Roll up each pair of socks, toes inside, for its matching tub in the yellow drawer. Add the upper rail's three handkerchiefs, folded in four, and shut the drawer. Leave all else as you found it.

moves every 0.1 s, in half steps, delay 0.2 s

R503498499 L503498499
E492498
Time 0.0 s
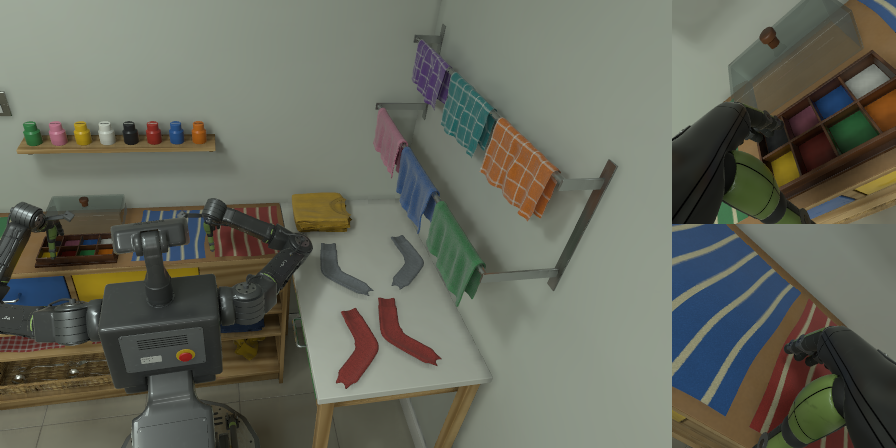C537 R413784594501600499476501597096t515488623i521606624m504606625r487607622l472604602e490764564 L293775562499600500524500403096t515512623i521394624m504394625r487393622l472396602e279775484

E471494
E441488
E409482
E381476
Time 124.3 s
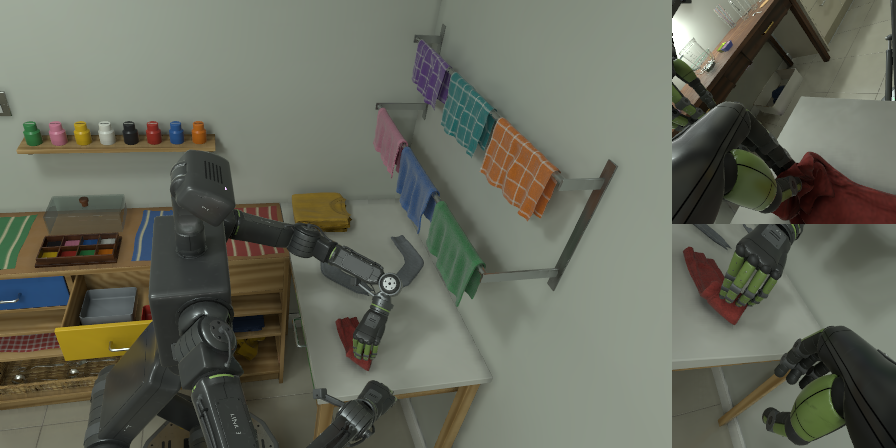C537 R546776430513597522550474582034t515522624i522571625m504571625r487572622l472574609e483715343 L541786481491598483546519587003t514469625i517450625m504452626r487453622l472451609e494734541

L501498521484486506500
L501500521484486506500
L500500518484484506500
L498502518484484504500
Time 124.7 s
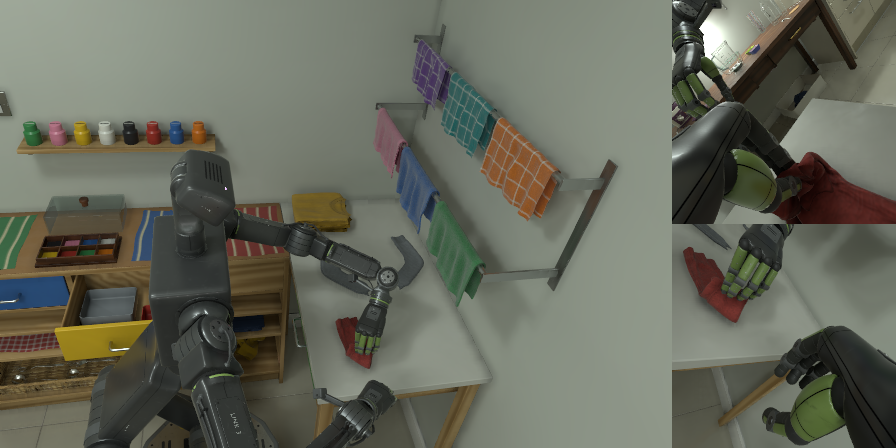C537 R546776430513597522550474583034t515522624i522571625m504571625r487572622l472574609e483715343 L542786484488595471535531588003t514469625i517450625m504451626r487453622l472451609e491738545

L497502520484486504500
L497506520484486504500
L498508518484486504500
L496510517485486502500e482516516
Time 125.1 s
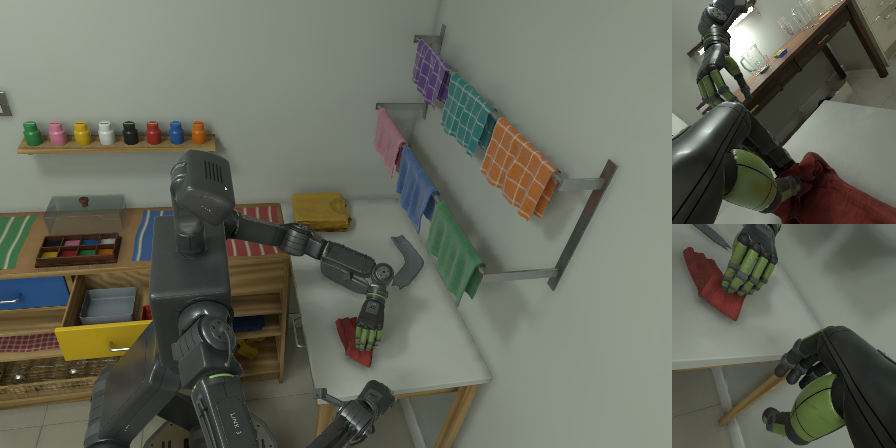C537 R546776430513597522550474582034t515522624i522571625m504571625r487572622l472574609e483715343 L542786488488590459524543587003t514469625i517450625m504451626r487453622l472451609e487742550

L494510515485488502500
L495510513485488502500
L495510511489490501500
L498506510494494500500
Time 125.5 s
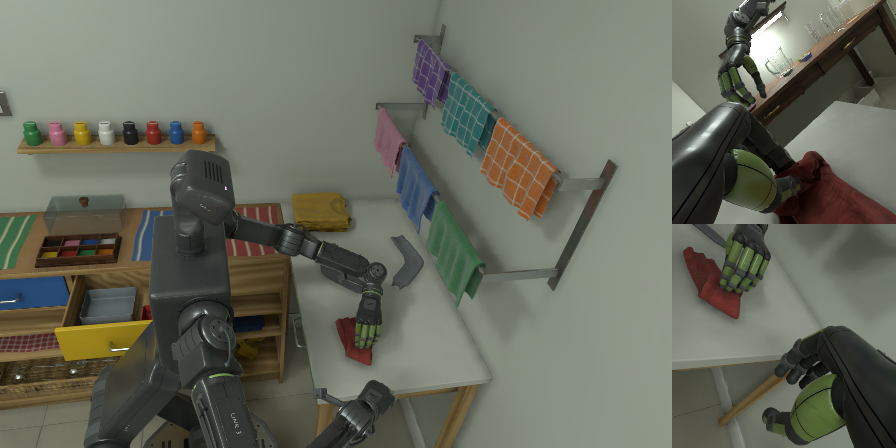C537 R546776430513597522550474582034t515522624i522571625m504571625r487572622l472574609e483714343 L542788491491585447514553583003t513469625i517450625m504451626r487453622l472451609e483746553

hold
L498498501498498500500
hold
L498498501500500500500
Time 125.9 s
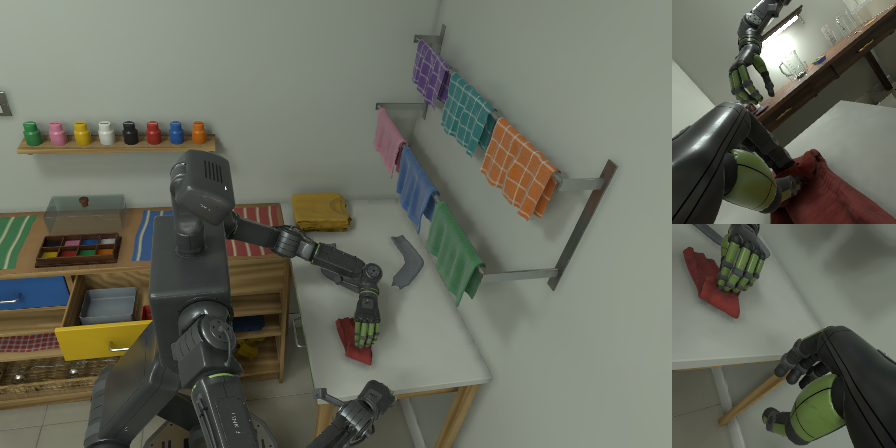C537 R546776430513597522550474582034t515522624i522571625m504571625r487572622l472574609e483715343 L542790492493581442509558581003t513469625i517450625m504451626r487453622l472451609e481748554

hold
L498498501
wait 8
Lt504477492i503513495m500507496l500499501
Lt503484496i503506498m500500498r500495500l499495501
L498496501502500499500t501493499i502495500m500494499r500492500l500493500
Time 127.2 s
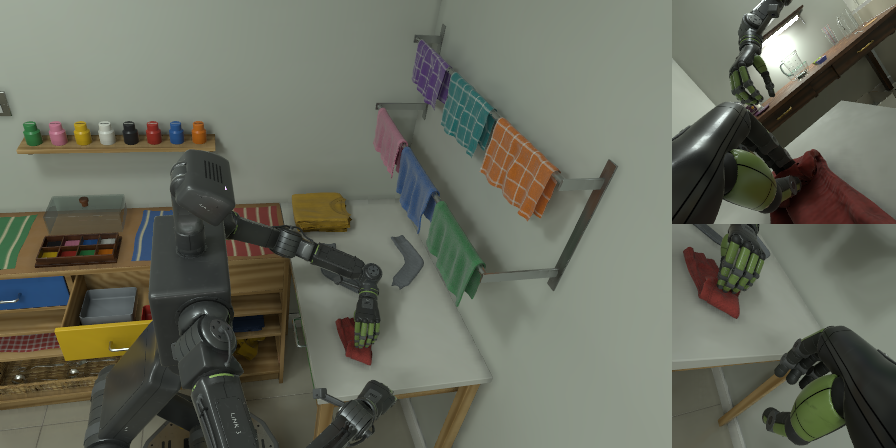C537 R546776430513597522550474582034t515522624i522571625m504571625r487572622l472574609e483715343 L542790492493581442509558581003t513469625i517450625m504451626r487453622l472451609e480748554

Lt500496499i499490501m500491499r500489500l500491500
L498496501502500499500t500498499i499488499m500490499r500491500l500490500
L498498501502500499500t501498499i500487499m500493499l500493500
L498498501504500499500t501503500i500488496m500495500r500495500l501494500
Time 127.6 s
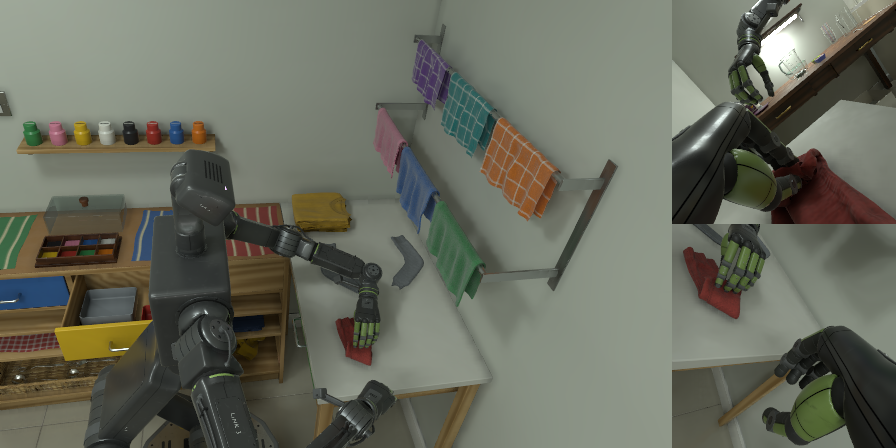C537 R546776430513597522550474582034t515522624i521571625m504571625r487572622l472574609e483715343 L542790492493582443510557581007t514467625i521447626m504445625r487445621l472444609e480748555

L498496501t500505500i500494499m500496500r500495500l501494500
L497496503504500501500i500499501m500497501r500495500
L498498508506500500500t500503500
L500498518517500498500
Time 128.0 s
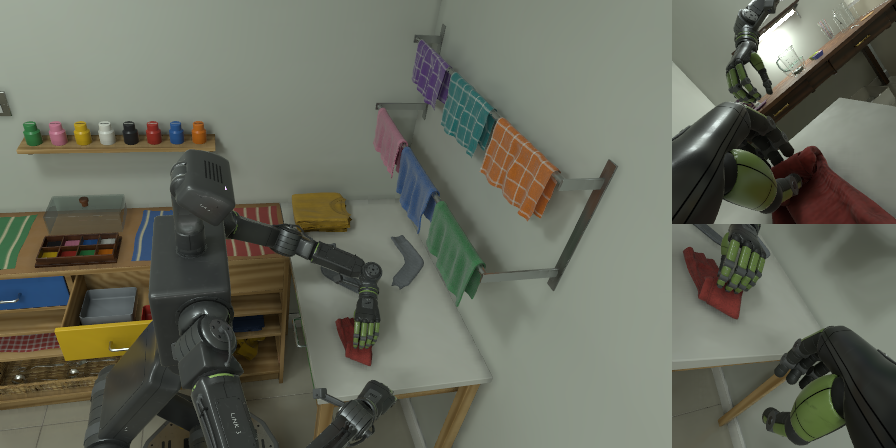C537 R546776430513597522550474582034t515522624i522571625m504571625r487572622l472574609e483715343 L542790493494583445510555583019t515468624i521433624m504437625r487437621l473435609e480748555

L501496529526500496500
L501494529530500495500
L499492520532500496500t500502501i500498500m500498500r500498500l500498500
L500480508532500498500
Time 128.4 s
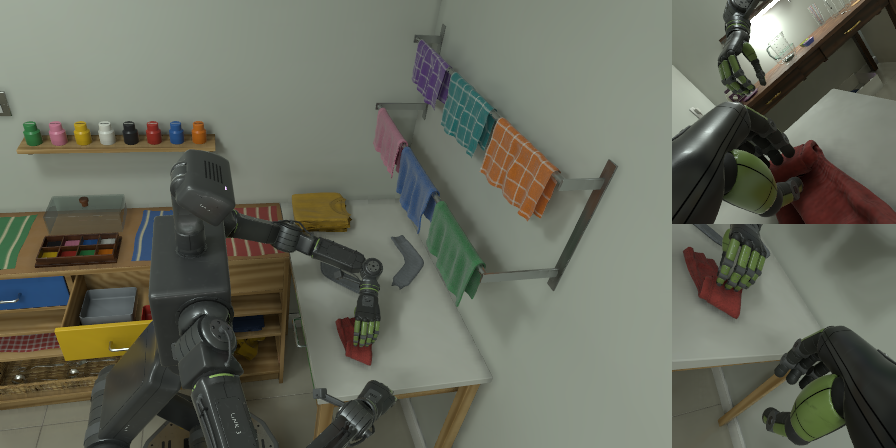C537 R546776430513597522550474582034t515522624i521571625m504571625r487572622l472574609e483715343 L542790497495589455510545589022t515471624i521435626m504435626r487434621l473433609e480745559

L499466498530500497500t500504500i500496500m500496500r500496500l500496500e515456516
L497458495530500495500
L498460491530502495500t500504500i500496500m500496500r500496500l500496500
L497466479526506496500t500503500
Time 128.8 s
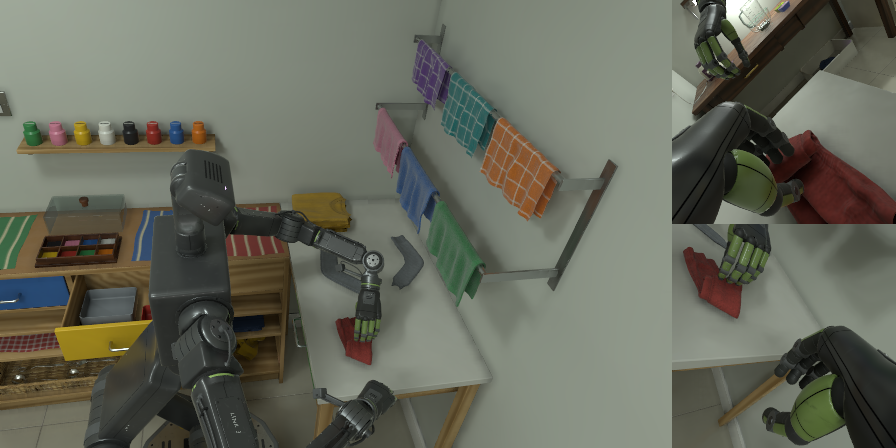C537 R546776430513597522550474582034t515522624i522571625m504571625r487572622l472574609e483715343 L542787499497597478511522597026t515473625i521432626m504432626r487432621l473430609e482737563

L496472468523508498500t500504500i500497500m500496500r500497500l500496500
L495480464519508499500i500498500
L495486464513508497500t500503500i500498500r500498500l500497500
L495490472509508498500
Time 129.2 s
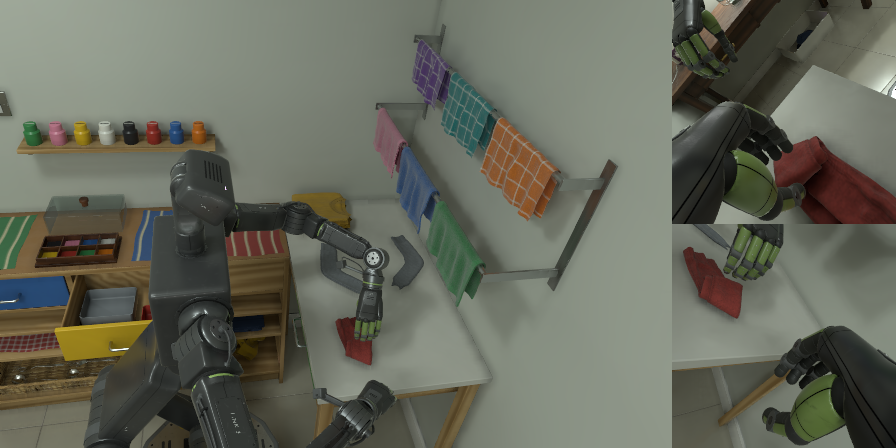C537 R546776430513597522550474582034t515522624i522571625m504571625r487572622l472574609e483715343 L542780496500600499515501599035t515478625i521428626m504428626r487428621l473426609e487729561

R497496503 L497492481506506500500
hold
hold
L498498501
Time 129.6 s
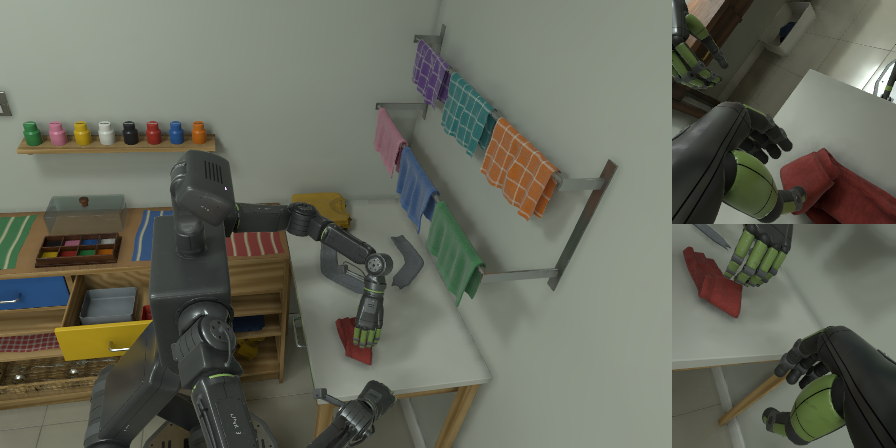C537 R546776430513597522550474583034t515522624i521571625m504571625r487572622l472574609e483715343 L542778490501600507520493598039t515480624i521426626m504426626r487426622l473423609e491726556

hold
L498498500t500499500l500501500
L497504495505504497500
L499510489511506497500t501498500i500502500m500501500r500502500l500503500
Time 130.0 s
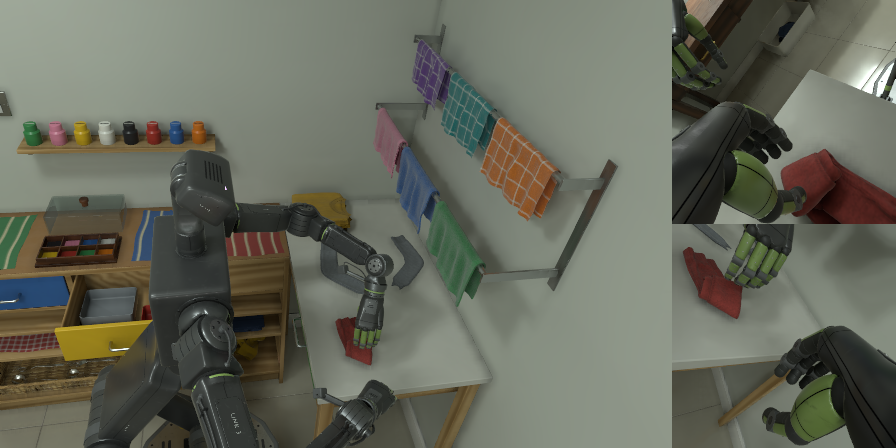C537 R546776430513597522550474583034t515522624i522571625m504571625r487572622l472574609e483715343 L542778490501600507520493598039t515480624i521426626m504426626r487426622l473423609e491726556

L498520483516510496500t501494499i500504499m500502499
L499530481518514494500t500499500i500501500m500501500r500502500
L498536485516512496500t500495499i500503499m500502499e513502466
L498540493509506498500t500501500i500500501m500501500e506508477
